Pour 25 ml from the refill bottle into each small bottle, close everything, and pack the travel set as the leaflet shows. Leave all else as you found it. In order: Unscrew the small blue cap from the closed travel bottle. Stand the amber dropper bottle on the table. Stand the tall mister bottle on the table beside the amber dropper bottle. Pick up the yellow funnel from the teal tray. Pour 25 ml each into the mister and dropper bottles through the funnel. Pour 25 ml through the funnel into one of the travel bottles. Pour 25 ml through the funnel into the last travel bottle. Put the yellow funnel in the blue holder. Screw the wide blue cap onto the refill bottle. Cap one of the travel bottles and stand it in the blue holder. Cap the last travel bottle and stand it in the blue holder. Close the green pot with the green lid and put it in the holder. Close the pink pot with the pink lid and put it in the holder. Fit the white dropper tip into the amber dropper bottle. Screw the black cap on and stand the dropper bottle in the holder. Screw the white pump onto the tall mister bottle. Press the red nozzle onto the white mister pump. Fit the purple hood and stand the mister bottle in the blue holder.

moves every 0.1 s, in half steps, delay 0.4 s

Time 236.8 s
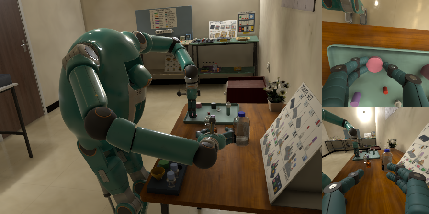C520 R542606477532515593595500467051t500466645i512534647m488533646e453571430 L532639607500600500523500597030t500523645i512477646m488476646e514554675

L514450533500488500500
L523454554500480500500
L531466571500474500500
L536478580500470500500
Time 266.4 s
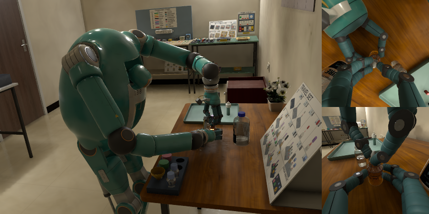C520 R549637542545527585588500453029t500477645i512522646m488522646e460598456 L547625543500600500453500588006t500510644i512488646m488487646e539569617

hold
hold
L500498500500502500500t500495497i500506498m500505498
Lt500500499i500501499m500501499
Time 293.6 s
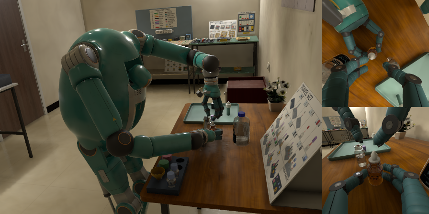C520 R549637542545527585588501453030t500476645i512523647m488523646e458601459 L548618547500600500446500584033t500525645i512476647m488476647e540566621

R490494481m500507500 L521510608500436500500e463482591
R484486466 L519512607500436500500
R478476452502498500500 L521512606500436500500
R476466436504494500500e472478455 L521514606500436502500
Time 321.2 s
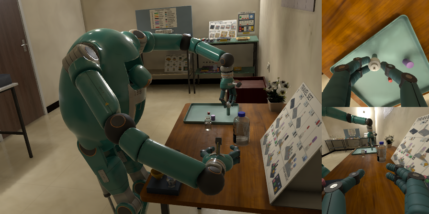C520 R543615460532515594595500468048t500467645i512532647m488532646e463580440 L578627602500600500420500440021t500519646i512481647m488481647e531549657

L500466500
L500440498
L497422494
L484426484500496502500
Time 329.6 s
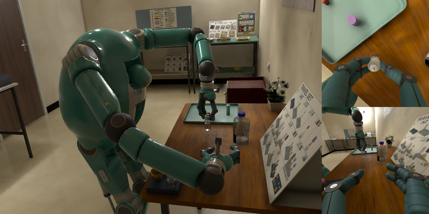C520 R543615460532515594595500468048t500467645i512532647m488532646e464580441 L545626562499600503551503414017t500517645i512481646m488483646e544539629

R496498515t500504499i500496499m500497499 L500492502
R492492531t500500501i500499500m500500501 L498476498500498500500
R483486558504500500500t500503500i500497500m500497500e439514481 L494452487500484498500t500478490i500519493m500519492
R474482582506500497500t500499500i500501500m500500501 L489438475500466498500t500483493i500515495m500515494
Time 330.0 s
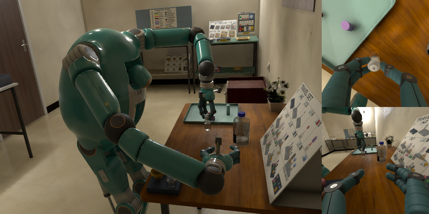C520 R543615460532515594595500468048t500467645i512532647m488532646e463580440 L545626562499600503542503409017t500517645i512481646m488483646e544538629

R467482595506500497500 L481438458498444500500
R468482599t500499500 L475444445498426500500
R468486603506500499500 L472448435498414500500t500481492i500516495m500516494e505476445
R468490603508500497500 L470452433498410500500t500479491i500518494m500518493e505476439
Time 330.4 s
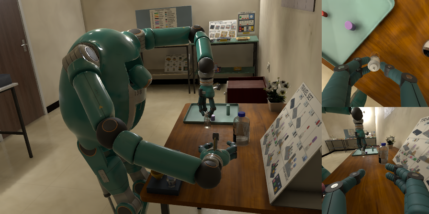C520 R541613467532514594595500468045t500468645i512530647m488531647e455583437 L544621561500600503547503412018t500517645i512481646m488483646e544535630

R468496603506500497500 L470458431498408500500t500476489i500520493m500520492e503480437
R468500603506500499500 L470464433500408500500t500475488i500521492m500520491e500484436
R479498597 L472468435498412498500e497484438
R490502588504500500500 L475480441498420500500m500520491e497490444
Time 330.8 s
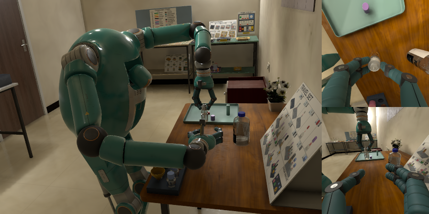C520 R534609489532510594595500468045t500468645i512531647m488531647e442587436 L539608550499600502585501447018t500517645i512481646m488483646e545530621

R503504578 L481490456498438500500
R514504567e526514519 L487498473498460500500
R514500549e526506515 L494500487498480500500t500478489i500519492m500518492
R510502529e515504510 Lt500483493i500515495m500514495
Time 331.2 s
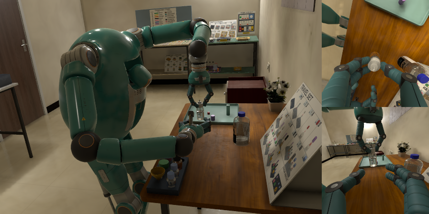C520 R528608511532506594595500468045t500468645i512531647m488531647e437593440 L533599536500600501599500512018t500517645i512482647m488484646e545526607

R506504513e507502505
L500500500500500500500
Lm500515494
hold
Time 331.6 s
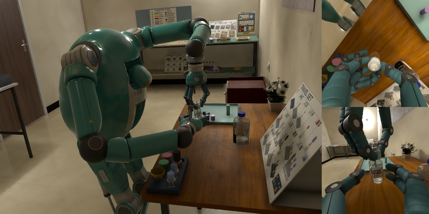C520 R530609526532505595595500468045t500468645i512531647m488531647e441596444 L530598529500600500590500544018t500517645i512482647m488484646e545525601

Rt500504500i500496500m500495499 Lt500481492i500516494m500516494
R499500494i500495500m500494499 L502500500504502503500t500480492
R497498488t500504500 L502500498507502507500m500516493
Rt500504500i500495500m500495500
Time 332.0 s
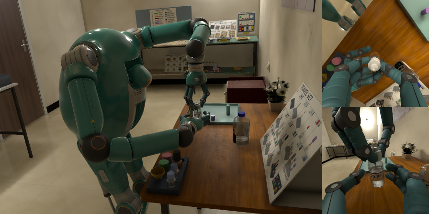C520 R531609528532505594595500468045t500468645i512531647m488531647e442597445 L530598529500600500590500544018t500518645i512481647m488483646e544525600

R500500496t500504500i500495500m500496500 L502500498502498502500t500480491
Rt500504500i500495500m500496500
Rt500504500i500495500m500495500
Rt500504500i500499500m500501500
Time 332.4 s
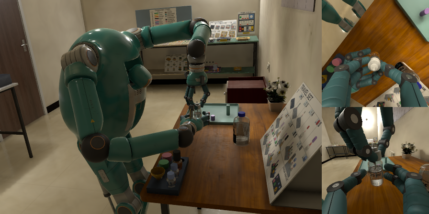C520 R530609527532505594595500468039t500471645i512528646m488527646e442596444 L530598529498600502590501544018t500517645i512481647m488483646e544526599

Rt500501500i500499500m500499500 L500500500500506498500
Rt500511496i500491497m500491497 L500500500500534498500
Rt500521492i500482494m500481494 L500500498500566500500
Rt500528487i500477491m500476491 L500502498500580500500
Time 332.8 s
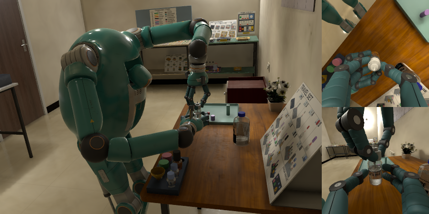C520 R530609526532505594595500468030t500476645i512523647m488523647e442596444 L530598528496600503590502544018t500518645i512481647m488484646e544526599

Rm500478491 L498502498500582498500e499500494
Rt500528486i500477491m500477491 L498500498500582498500
L498500498502582500500
Rt500527487 L498500498502582500500
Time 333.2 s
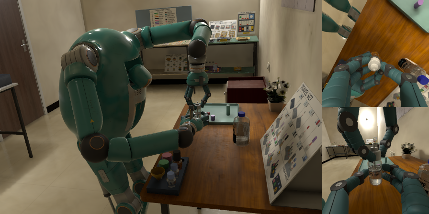C520 R530609526532505594595500468026t500478645i512521646m488521646e442596444 L530598528498600504598502520018t500518645i512481647m488484646e544526598

L498500500500576500500
L500500500500548500500e500496500
L500500500
R500500500
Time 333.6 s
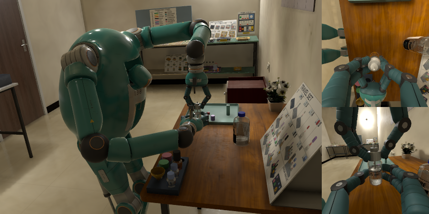C520 R530609526532505594595500468024t500479645i512521646m488521646e441596444 L530598528500600505591501459018t500518645i512481647m488484645e544527597

hold
L500500500500506500500
L500500500500540500500
L498500500500570500500
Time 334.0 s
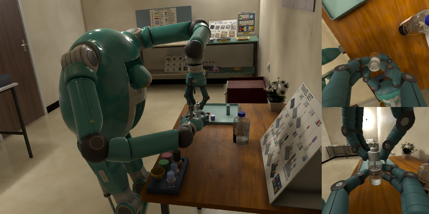C520 R530609526532505594595500467024t500479645i512521646m488521646e441596444 L530598528502600504570502429018t500518645i512481647m488484645e544527597

L498500500500552500500
L500500500500518500500t500479490i500518493m500517493
Lt500476488i500520492m500519492
Lt500473487i500522491m500521491
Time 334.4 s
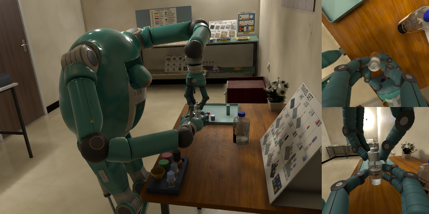C520 R530609526532505594595500467024t500479645i512521646m488521646e441596444 L530598528502600504561502421018t500518645i512481647m488484645e544527597

L500500500500504500500t500472486i500523490m500522490
L500500500500522500500
L498500500500536500500t500473486
L498500500500526500500
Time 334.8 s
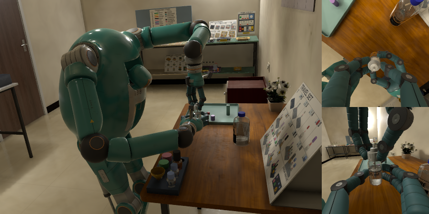C520 R530609526533505594594500467024t500479645i512521646m488521646e441597444 L529598528503600503541502409018t500517645i512481647m488484645e544528598

L500500500500510500500
hold
hold
L500500500500502500500t500486494i500512496m500511496
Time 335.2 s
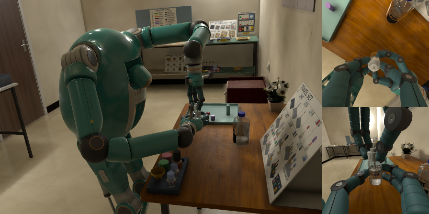C520 R530609526533505594594500467024t500479645i512520646m488520646e441597444 L529599528503600503528502404017t500517645i512481647m488484645e544528598

Lt500500501i500501500m500501500
Lt500501500i500499500m500499500
Lt500502500i500497500m500497500
Lt500503499i500497500m500496500
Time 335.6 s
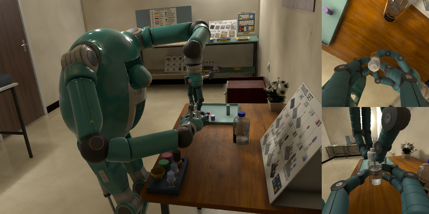C520 R530609526533505594594500467024t500479645i512520646m488520646e441597444 L529599528503600502524502403017t500517645i512481647m488484645e544528598

Lt500508499i500493499m500492500
Lm500490501
L500498500i500496500
L500484502500498500500t500502500i500499500m500497500
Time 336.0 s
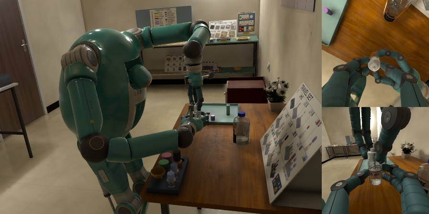C520 R530609526533505594594500467024t500479645i512521646m488520646e441597444 L529598528503600502524502403022t500519646i512479647m488482646e544528598

L501470506e499474506
L506458519500494500500i500501500m500501500
L511456539500490500500
L519478560498486500500
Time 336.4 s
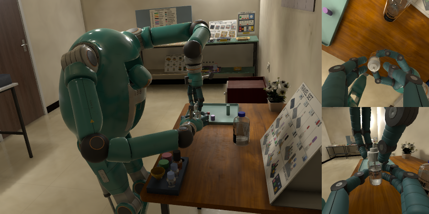C520 R530609526532505594595500468024t500479645i512520646m488521646e441596444 L529599528503600502523502403035t500526645i512473646m488475646e544528598

L525510578498482500500
L526536585500478502500
L527546587500478502500
L527552587500478502500e490518586
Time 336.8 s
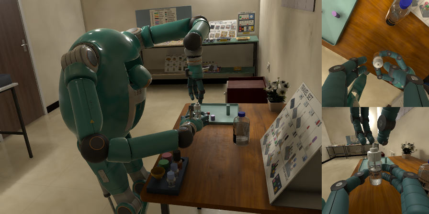C520 R530609526532505594595500468024t500479645i512520646m488521646e442597444 L531590532504600502528501404037t500527645i512473647m488473646e544522603

L527554587500478500500e484516585
L526552585498478500500e479518581
L526552585498480500500e477518579
L527554587500480500500e473518574
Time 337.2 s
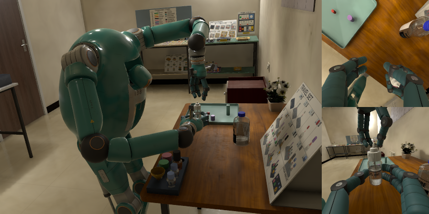C520 R530609526532505594595500468024t500479645i512520646m488521646e441597444 L536596550503600502542500409037t500527645i512473647m488473646e545525622

L526552585500480500500e470514570
L526550585500478500500
L525556588500478502500
L526552585498478500500
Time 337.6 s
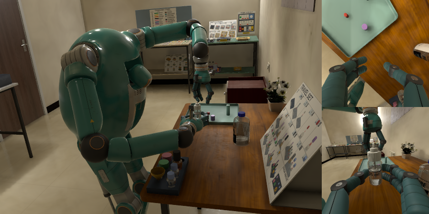C520 R530609526532505594595500468024t500479645i512520646m488521646e441597444 L542608569502600501557500418037t500527645i512473647m488473646e540529640

L526552585498480500500
L526550583500480500500
L523546576500482500500
L517536556500486500500
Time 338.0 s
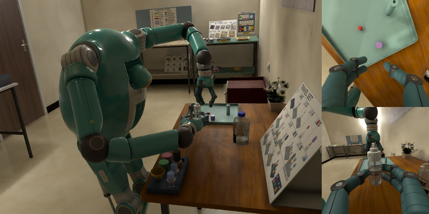C520 R530609526532505594595500468024t500479645i512520646m488521646e441597444 L547618585501600501568500426037t500527645i512473647m488473646e533532655

L510524535500490500500
L506512515
hold
hold
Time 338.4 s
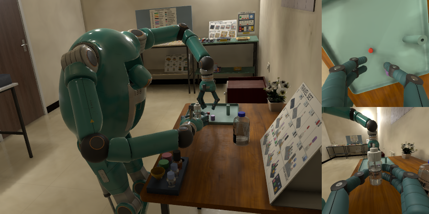C520 R530609526532505594595500468024t500479645i512520646m488521646e441596444 L553630605500600500579500439037t500527645i512474647m488473646e526534664

hold
L498510500t500496500i500505500m500505500
L496522498
L496526498i500505500
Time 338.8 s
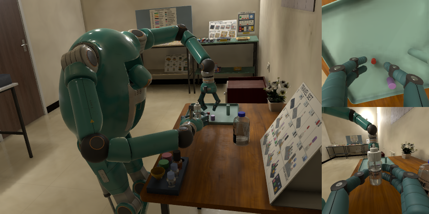C520 R530609526532505594595500468024t500479645i512520646m488521646e441596444 L554634610500600500582500443037t500527645i512474647m488473646e525535666

L500522498t500496500i500504500m500504500
L500514498t500498500m500502500
Lt500490497i500508498m500508498
L500500500t500498500i500502500m500502500
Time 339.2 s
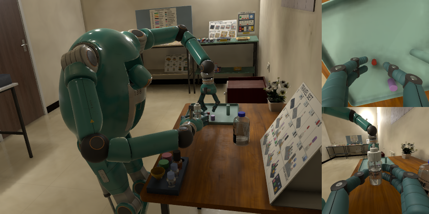C520 R530609526532505594595500468024t500479645i512520646m488521646e441596444 L554636610500600500582500443031t500525645i512476647m488476646e525537666

Lt500492498i500507498m500507498
Lt500500502i500502501m500501501
L500498500500502500500t500499502i500503501m500503501
L500496500t500499501i500502501m500502501
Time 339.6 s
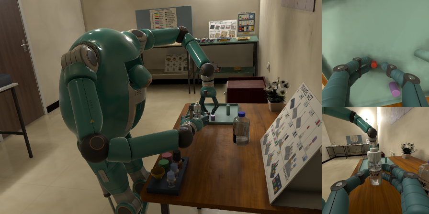C520 R530609526532505594595500468024t500479645i512520646m488521646e442596444 L554639610500600500582500443023t500520645i512481646m488480646e526538665

Lt500496500i500504500m500504500
L500498500500498500500t500495500i500505500m500505500
Lt500496500i500505500
Lt500496500i500505500m500504500
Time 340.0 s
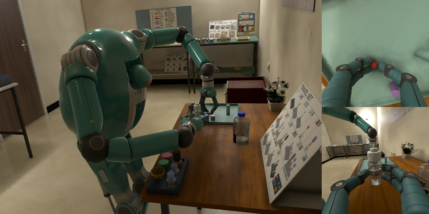C520 R530609526532505594595500468024t500479645i512520646m488521646e442596444 L554639610500600500582500442014t500516645i512485646m488484646e526538665

Lt500495500i500505500m500505500
Lt500501500i500505500m500502500
Lt500497499i500502499m500502499
Lt500494497i500504497m500504498
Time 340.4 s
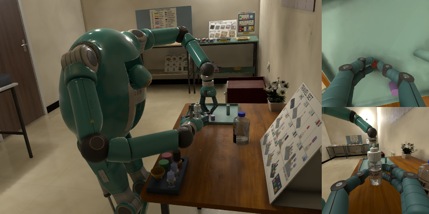C520 R530609526532505594595500468024t500479645i512520646m488521646e442596444 L554638610500600500582500443007t500512645i512489647m488488646e526538665

hold
Li500504498m500504498
hold
hold
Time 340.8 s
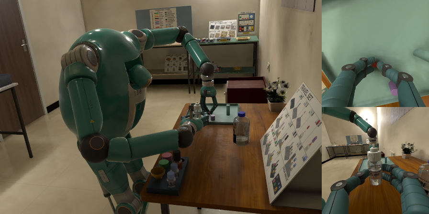C520 R530609526532505594595500468024t500479645i512520646m488521646e441596444 L554638610500600500582500443003t500512646i512493647m488491647e526538665

Lt500494498
hold
hold
hold
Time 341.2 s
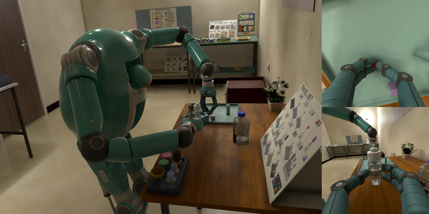C520 R530609526532505594595500468024t500479645i512520646m488521646e442596444 L554638610500600500582500443002t500510645i512492646m488491646e526538665

Li500505498m500505498
hold
hold
L500486496t500494497e502486498
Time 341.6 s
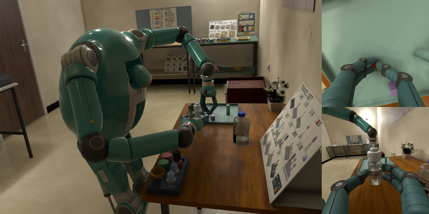C520 R530609526532505594595500468024t500479645i512520646m488521646e442596444 L554638610500600500582500443001t500510645i512492646m488491646e526538665

L497468488500502500500
L490450469500508500500
L482440448500512500500
L475436426500516500500
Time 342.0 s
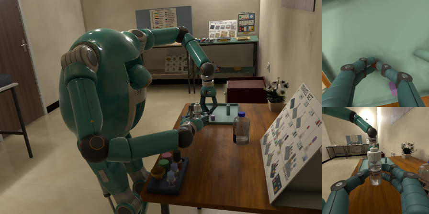C520 R530609526532505594595500468024t500479645i512520646m488521646e442596444 L554638610500600500582500443001t500510645i512492646m488491646e526538665

L471438413500520502500
L471440407500520502500
L470442405500520500500
L468442405500520500500e538484431
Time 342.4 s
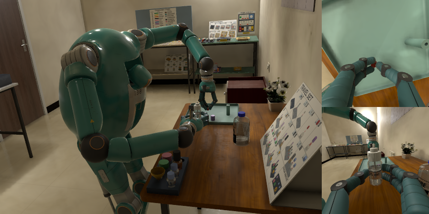C520 R530609526532505594595500468024t500479645i512520646m488521646e442596444 L552629603500600500579500439001t500510645i512492646m488491646e527533664

L468444405500522502500e537480425
L468446403500522502500
L468448403498520500500
L468446403498520500500
